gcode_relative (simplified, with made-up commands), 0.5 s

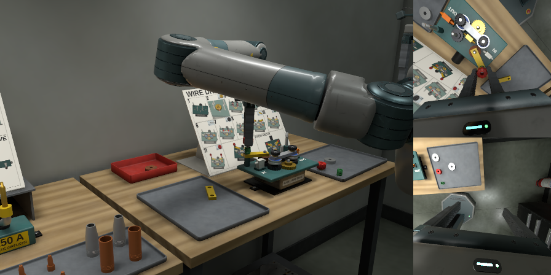R 433 -350 321, 0 0 -100, 0 -100 0, 128. L 543 233 144, 0 0 -100, -88 47 0, 30. Base. Camera -433 881 499, 85 -44 -29, -46 -89 1

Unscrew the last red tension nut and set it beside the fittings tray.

T2 G91 G1 X0.9 Y0.5 Z10.7 A0.1 B-0.1 C24.0 S1.1
